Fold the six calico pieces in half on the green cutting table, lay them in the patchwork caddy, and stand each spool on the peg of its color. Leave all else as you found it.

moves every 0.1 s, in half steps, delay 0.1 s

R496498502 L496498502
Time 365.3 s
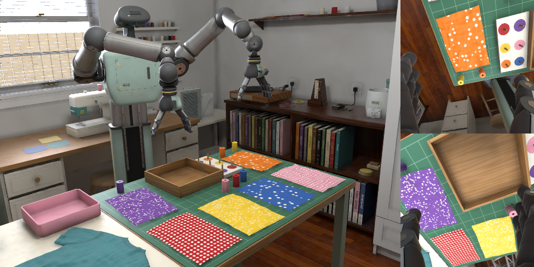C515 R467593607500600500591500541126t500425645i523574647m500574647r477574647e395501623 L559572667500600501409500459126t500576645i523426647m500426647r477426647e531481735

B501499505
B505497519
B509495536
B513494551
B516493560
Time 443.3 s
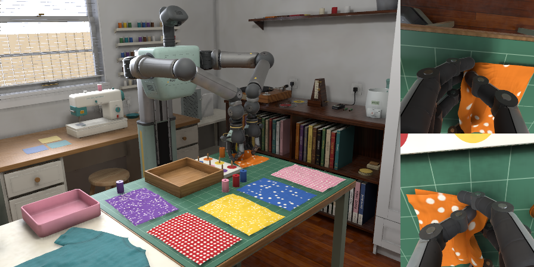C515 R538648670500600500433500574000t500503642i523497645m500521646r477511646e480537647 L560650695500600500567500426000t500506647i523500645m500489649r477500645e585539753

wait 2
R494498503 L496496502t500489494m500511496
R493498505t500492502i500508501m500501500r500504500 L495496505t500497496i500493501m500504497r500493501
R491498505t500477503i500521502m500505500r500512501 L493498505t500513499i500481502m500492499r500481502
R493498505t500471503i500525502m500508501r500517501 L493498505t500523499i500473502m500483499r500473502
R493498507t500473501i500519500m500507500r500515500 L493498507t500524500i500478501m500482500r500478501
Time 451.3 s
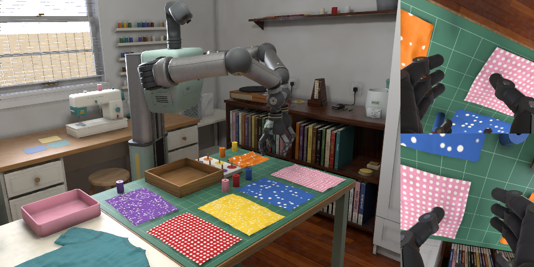C515 R579628624499600500419499558074t500454645i523546647m500546647r477546647e530526577 L595629654500600500583500444073t500545646i523455647m500455647r477455647e582527720

R537508455500526498500 L562504448500526498500m500492499r500492499
R535510460500524500500 L559506451500522498500t500506499
R532510464500520500500 L555508455500520498500e492506429
R528510468500516498500 L548508460500518500500r500499500
R525512471500512498500 L542506461500514498500
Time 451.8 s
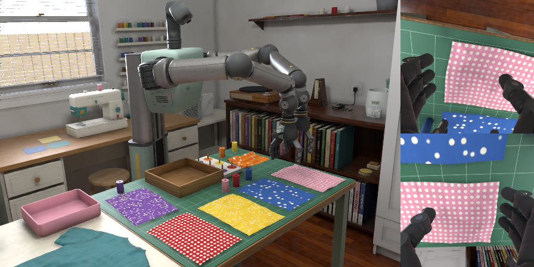C515 R588631614500600500431500573089t500446645i523553647m500553647r477552647e531530577 L609631642500600500570500429090t500554645i523447647m500447646r477447646e580528702

R521514475500508500500 L536510464498510498500
R518514478500504500500 L532512468498508498500
R516516482 L525514473500506500500
R514522484 L519518476
R510530485 L517526476
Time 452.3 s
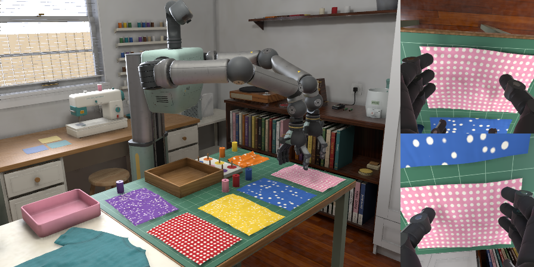C515 R595636607500600500435499576090t500446645i523553647m500553647r477552647e532534580 L619635632499600500564500423090t500555645i523447647m500447646r477447647e576534687

R511532487500502500500 L514536480
R507532491 L510540485502500500500
R503530494500500500500 L507538489
R502522496 L501530492
R500514498 L498520496
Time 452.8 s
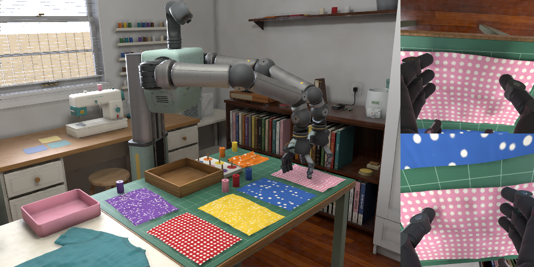C515 R597645605499600501436499577090t500446645i523553647m500553647r477552647e533540583 L623645627499600501564501423090t500555645i523447647m500447646r477447647e570545675

L496508500
hold
hold
R498500500
hold
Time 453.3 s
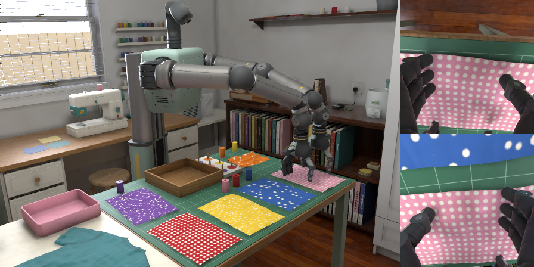C515 R598645605499600501436499577090t500446645i523553647m500553647r477552647e533541584 L623646627499600501564501423090t500555645i523447647m500447646r477447647e569546674

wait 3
R496496502 L495498505
L495496507
R496498502 L495496507
hold
hold
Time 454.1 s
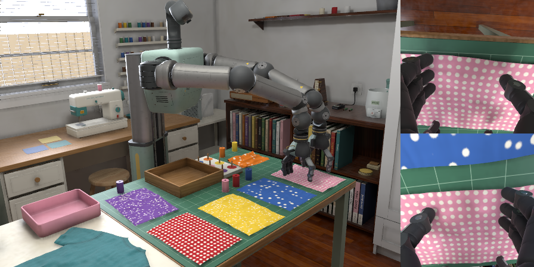C515 R597646605499600501436499577090t500446645i523553647m500553647r477552647e533541584 L623646628499600501564501423090t500555645i523447647m500447646r477447647e570546675

R496500500 L495500505
R496502500 L495504505
R496506500 L492506503
R496508500 L492508503500498500500
R496512500500498500500 L492510503
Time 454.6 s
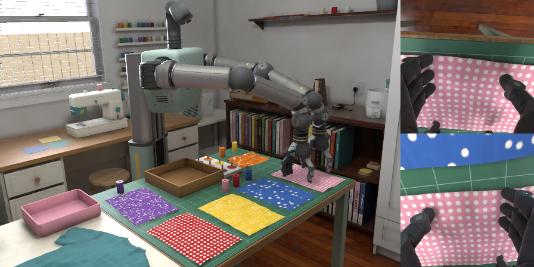C515 R597647605499600501436499576090t500446645i523553647m500553647r477552647e533542584 L622648628499600501565501424090t500555645i523447647m500447646r477447647e570547675

R496512500 L492512503
R496512500 L492512503
R496508500 L492510503
R496506500 L492506503500498500500
R496504500500498500500 L494502503
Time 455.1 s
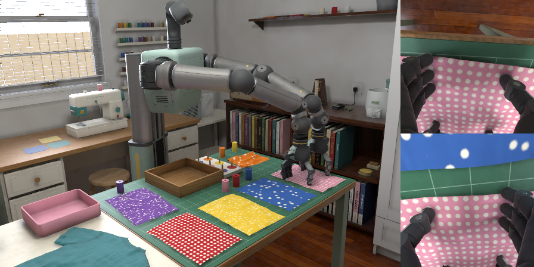C515 R597650605499600501435499576089t500446645i523553647m500553647r477553647e533544585 L622651628499600501566501425090t500555645i523447647m500447646r477447647e569549674

L494500503
hold
hold
Rt500505500i500498500m500498500r500498500 Lt500497500i500501500m500502500r500502500
Rt500508500i500495500m500495500r500495500 Lt500494500i500504500m500506500r500505500
Rt500507500
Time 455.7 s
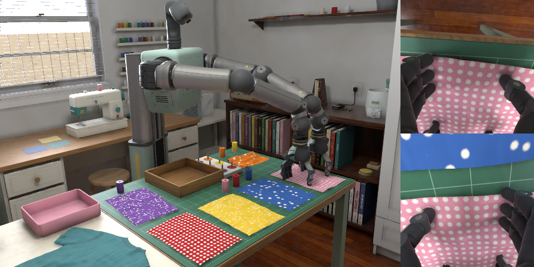C515 R597650605499600501434499576087t500447645i523551647m500552647r477552647e533544585 L622651628499600501566502424086t500553645i523448647m500449646r477448647e568550673

Rt500505500i500495500m500495500r500495500 L496500502i500505500m500506500r500505500
Rt500503500i500495500m500495500r500495500 Li500505500m500506500r500505500
Ri500495500m500495500r500495500 Li500505500m500506500r500505500
Rt500503500i500495500m500495500r500494500 Lt500497500i500505500m500506500r500505500
Rt500504500i500495500m500495500 Lt500497500i500505500m500506500r500505500
Rt500505500i500495500m500495500r500494500 Lt500496500i500505500r500505500
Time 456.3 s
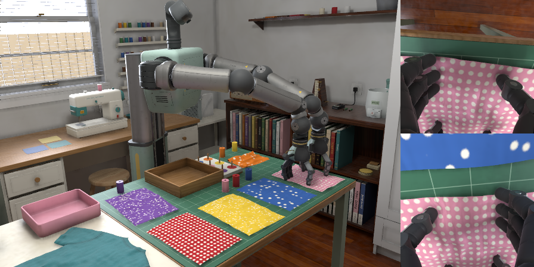C515 R597650605499600501434499575078t500450645i523542647m500546646r477546646e533544585 L621651628499600501566502425074t500549645i523452646m500457646r477454646e568550673

Rt500505500i500495500m500495500 Li500505500m500505500r500505500
Rt500505500i500495500m500495500r500495500 Lt500496500i500506500m500505500r500505500
Rt500505500i500495500m500495500r500495500 Lt500496500m500505500r500505500
Rt500505500i500495500m500495500r500495500 Lt500495500i500505500m500505500r500505500
Rt500506500i500495500m500495500r500495500 Lt500495500i500505500m500505500r500505500
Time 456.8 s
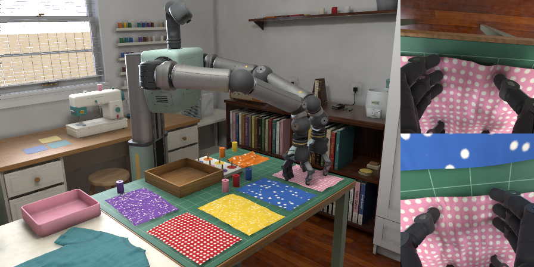C515 R597650605499600501434499575070t500454644i523535647m500541646r477542646e533544585 L621651628499600501566502425067t500545645i523457646m500461646r477459646e568550673

Ri500495500m500495500r500495500 Lt500495500i500505500m500505500r500505500
Rt500506500i500495500m500495500r500495500 Lt500495500i500505500m500505500r500505500
Ri500495500m500495500r500495500 Lt500495500i500505500m500505500r500505500
Rt500505500i500495500m500495500r500495500 Lt500495500i500505500m500505500r500505500
Rt500505500i500495500m500495500r500495500 Lt500495500i500505500m500505500r500505500
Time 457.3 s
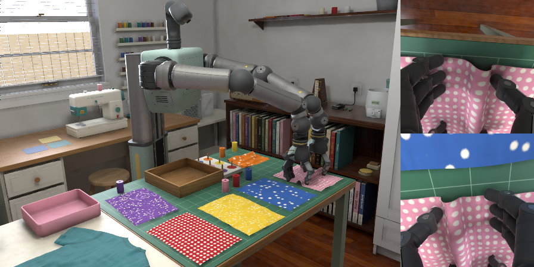C515 R597650605499600501434499575062t500458644i523528647m500537646r477538646e533544585 L621651628499600501566502425058t500539645i523463646m500464646r477463647e568550673

Rt500505500i500495500m500495500r500495500 Lt500495500i500505500m500505500r500505500
Rt500505500i500495500m500495500r500495500 Lt500495500i500505500m500505500r500505500
Rt500505500i500495500m500495500r500495500 Lt500495500i500505500m500505500r500505500
Rt500505500i500495500m500495500r500495500 Lt500495500i500505500m500505500r500505500
Rt500505500i500495500m500495500r500495500 Lt500495500i500505500m500505500r500505500
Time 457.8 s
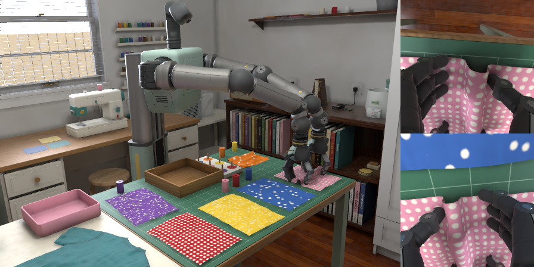C515 R597650605499600501434499575054t500461645i523521647m500533647r477534647e533544585 L621651628499600501566502425049t500535645i523468646m500468647r477467647e568550673

Rt500505500i500495500m500495500r500495500 Lt500495500i500505500m500505500r500505500
Rt500505500i500495500m500495500r500495500 Lt500495500i500505500m500505500r500505500
Rt500505500i500495500m500495500r500495500 Lt500495500i500505500m500505500r500505500
Rt500505500i500495500m500495500r500495500 Lt500495500i500505500m500505500r500506500
Rt500505500i500495500m500495500r500495500 Lt500495500i500505500m500505500
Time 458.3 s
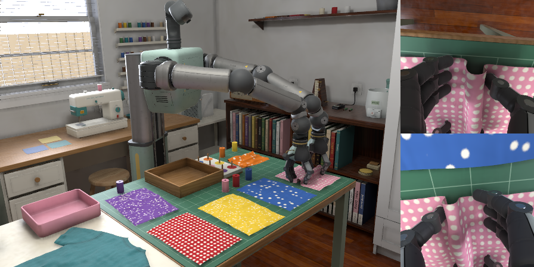C515 R597650605499600501434499575048t500464645i523515647m500529647r477529647e533544585 L621651628499600501566502425041t500530645i523474646m500472647r477471647e568550673

Rt500505500i500495500m500494500r500495500 Lt500495500i500505500m500505500r500506500
Rt500505500i500495500m500494500r500495500 Lt500495500i500505500m500506500r500506500
Rt500505500i500495500m500494500r500495500 Lt500495500i500505500m500506500r500506500
Rt500505500i500495500m500494500r500494500 Lt500495500i500505500m500506500r500507499
Rt500505500i500494500m500494500r500494500 Lt500495500i500505500m500506500r500507499
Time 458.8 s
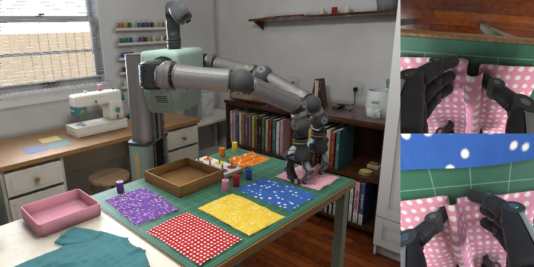C515 R597650605499600501434499575038t500468645i523507647m500524647r477523647e533544585 L621651628499600501566502425029t500524645i523482646m500477647r477475647e568550673

Rt500506500i500494500m500493500r500494500 Lt500495500i500505500m500507499r500507499
Ri500494500m500498499r500494500 Lt500495500i500505500m500502499r500505500
Rt500506500r500494500 Lt500495500i500505500r500505500
Rt500506500r500494500 Lt500494500i500505500r500505500
Rt500505500r500494500 Lt500495500i500505500r500505500
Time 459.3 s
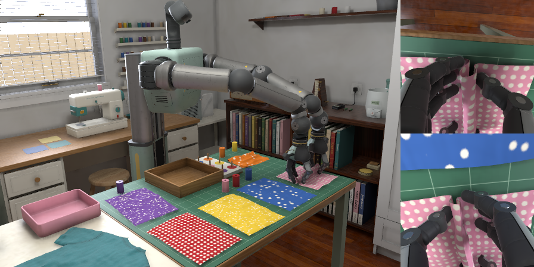C515 R597650605499600501434499575030t500474645i523500647m500522647r477517647e533544585 L622651627499600501566501425021t500518645i523489647m500479647r477484647e568550673

Rt500506500r500498499 Lt500495500i500505500r500505500
Rt500506500 Lt500494500i500505500r500505500
Rt500506500 Li500505500r500505500
Rt500506500 Lt500493499i500506500r500505500
Rt500502499m500499500r500499500 Lt500493499i500506500r500505500
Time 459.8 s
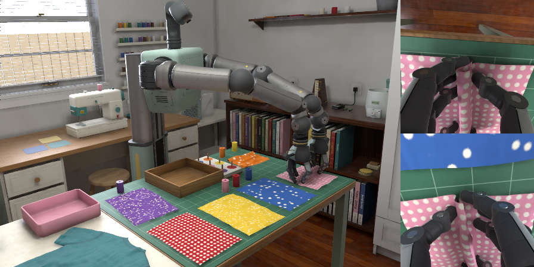C515 R597650605500600500434500575026t500478646i523500647m500522647r477514646e533544585 L622651627500600500566501425018t500515646i523495647m500479647r477490647e569549674

Rt500506498i500498499m500497500r500497500 Lt500493499r500505500
R493506505502500502500t500508497i500497498m500496499r500496499 Lt500493499r500505500
Lt500494500r500506500
Lt500494500
Lt500494499
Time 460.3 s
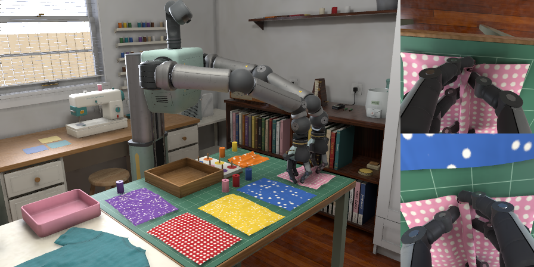C515 R597650605500600501434499575017t500483644i523497645m500518646r477511646e533544585 L622651627499600501566501425011t500507646i523499647m500479647r477497647e569550674

Rt500504499m500499500r500499500 Lt500496498i500502499m500502500r500503499
Lt500494497i500503498m500504499r500504498
Lt500493496i500503498m500504499r500505498
Rm500499500 Lt500494497
Rr500499500 Lr500503499
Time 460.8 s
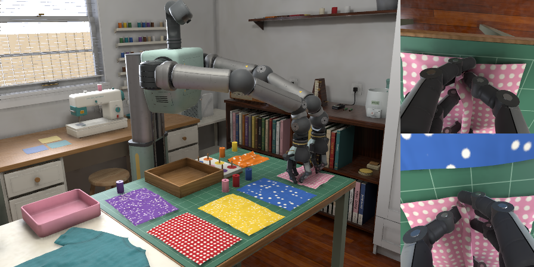C515 R597650605500600501434499575014t500485643i523497645m500517646r477510645e533544585 L622651627499600501566501425002t500502643i523502645m500482646r477500646e569550674

Rt500503499
hold
hold
hold
Rt500501500
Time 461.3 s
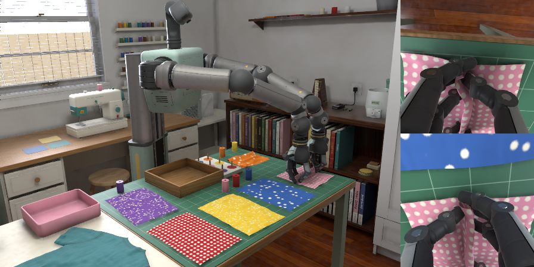C515 R597650605499600501434499575010t500488643i523497645m500516645r477509645e533544585 L622651628499600501566501424001t500501643i523503645m500482646r477501646e569550674

hold
hold
Rm500499500
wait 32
R498496500502500498500t500503499i500498499m500498500r500498500 L496494502498500500500t500496498i500502499m500503499r500503498
R498492500t500504499 L496490502r500504498
R498492500 Lt500495498
Rm500498500r500498500 L494494503t500496498
Rt500502500
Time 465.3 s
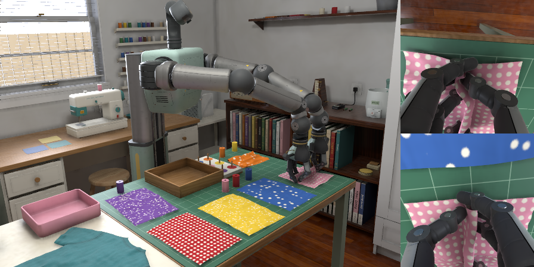C515 R597650605500600502434499575005t500491642i523496644m500514645r477507645e533544583 L622650627499600500565501424000t500499642i523504644m500482646r477503645e570548675

hold
Rt500502500m500499500r500498500 L494498503500500502500
Rm500499500
Rt500502499r500498499
Rm500498499
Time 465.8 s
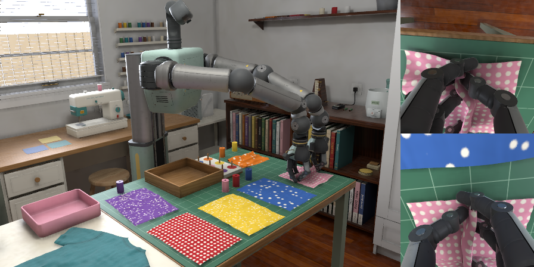C515 R597649605500600502434499575001t500494641i523496644m500512645r477504645e533543583 L621650627498600500565502424000t500499642i523504644m500482646r477503645e569549674

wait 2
Rm500499500 L496498504
hold
R496498500
R496496502500500498500 L494494503
R496492502 L494490503498500498500
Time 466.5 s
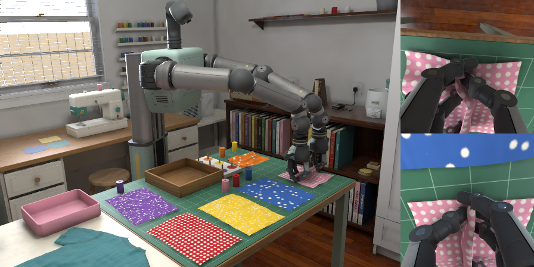C515 R597649605500600502434499575000t500494641i523496644m500512645r477504645e533543583 L622650627498600500565502424000t500499642i523504644m500482646r477503645e569549674

R496488502 L496486502
R496482504500500498500 L496484502496500500500
R496478504 L496480500
R498474504502502496500 L498474500
R498472502e497480494 L498470500
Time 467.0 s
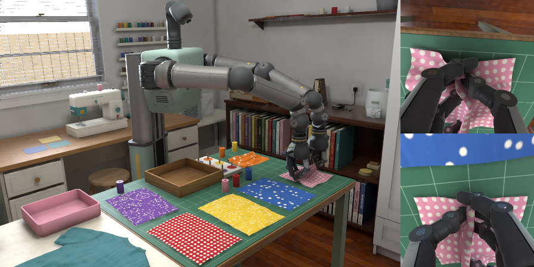C515 R597645606503600502435500576000t500494641i523495644m500512645r477504644e532540580 L622646627498600498565500424000t500499642i523504644m500482646r477504645e571545677

R498470500 L498468502498498502500
R500466500500498500500 L496466502
R500462500 L496462500
R500458498 L496460500
R498458498 L498456500
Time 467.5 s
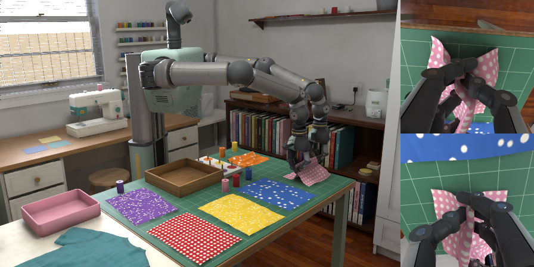C515 R597636606503600503434500575000t500494641i523495644m500512645r477504644e531534578 L622636626497600497566500425000t500499642i523504644m500482646r477504644e572539679

R500454498502498498500 L498454500
R502452496 L496452500498498502500
R501456494 L496456502
R502462498 L498460502
R500470498 L496470502
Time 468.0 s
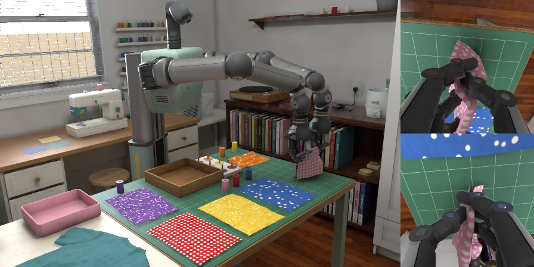C515 R598624605504600503433500575000t500494641i523495644m500512645r477504644e530527576 L623625626496600496567500425000t500499642i523504644m500482646r477504644e573532680

R498480498 L496480502
R498490498500498500500
R498496500 L494498503
R498498500500500500500
L496498502
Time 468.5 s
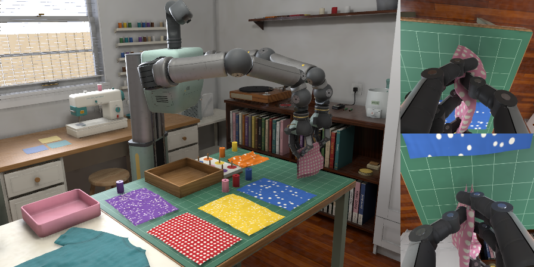C515 R598622605504600504433500574000t500494641i523495644m500512645r477504644e529525576 L623623626496600496567500425000t500499642i523504644m500482646r477504644e573530680

hold
hold
hold
hold
hold
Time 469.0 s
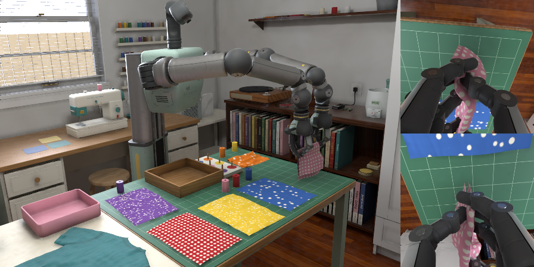C515 R598622605504600504433500574000t500494641i523495644m500512645r477504644e529525576 L623622626496600496567500425000t500499642i523504644m500482646r477504644e573530680

L496500502
hold
hold
hold
hold
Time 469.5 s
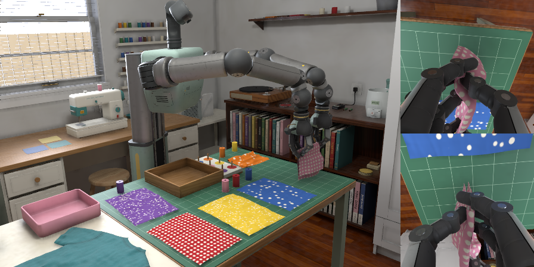C515 R598622605504600504433500574000t500494641i523495644m500512645r477504644e529525576 L623623625496600496567500425000t500499642i523504644m500482646r477504644e573531679

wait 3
R496502502 L493502505
R495506505 L491506507
R491512509 L489512509
R489514511 L489516511
R485518512 L486518514
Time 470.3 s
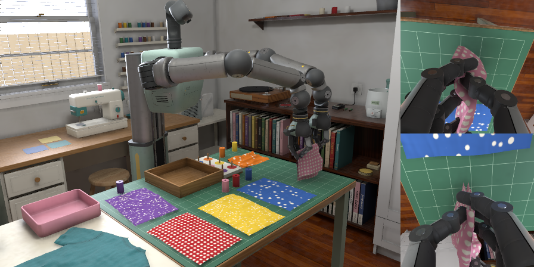C515 R597624606504600503433500574000t500494641i523495644m500512645r477504644e530527576 L622625627496600496567500425000t500499642i523504644m500482646r477504644e574531682

R484518514 L484518516
R482520516 L482518518
R482518518 L482516520500498500500
R482516518 L480516518
R482516518 L480518518
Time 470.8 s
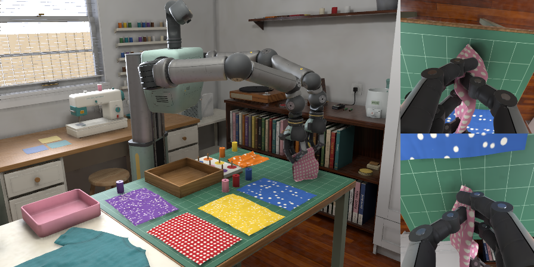C515 R593630610504600503433500574000t500494641i523495644m500512645r477504644e529530575 L618631631496600496567500426000t500499642i523504644m500482646r477504644e577532690

R482518518 L480518518
R482518518 L482516518
R482516518 L482516518
R482516516 L482518520
R482518516 L480518518
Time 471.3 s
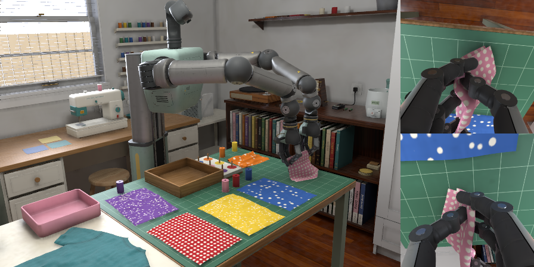C515 R589635615504600503433500574000t500494641i523495644m500512645r477504644e530533574 L613636636496600496567500426000t500499642i523504644m500482646r477504644e580534697

R482518516 L482516518
R482516518 L482516516
R482516518e505504505 L484516518
R482516518e505506507 L482516518
R482516516 L482516518
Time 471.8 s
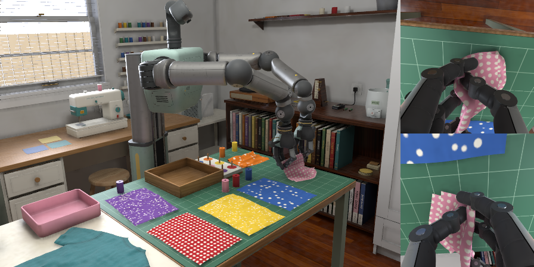C515 R585640620504600504433500574000t500494641i523495644m500512645r477504644e530535575 L609641641496600496567500426000t500499642i523504644m500482646r477504644e581536703

R480516516 L480516516
R480516518 L482516518
R482514518 L482516518
R482514518 L480514518
R480514518 L480514520
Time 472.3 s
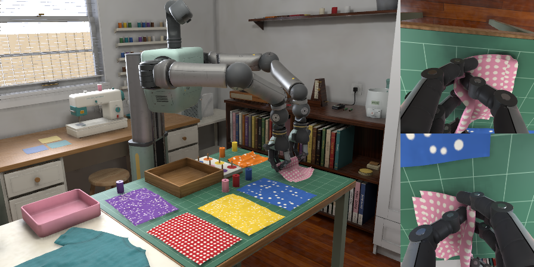C515 R580645624504600504433500574000t500494641i523495644m500512645r477504644e530538576 L605646645496600496567500426000t500499642i523504644m500482646r477504644e582538709

R480514518 L480514518
R482512518 L482512518
R484510514 L484508514
R487506512 L489506511
R491504507 L491504507
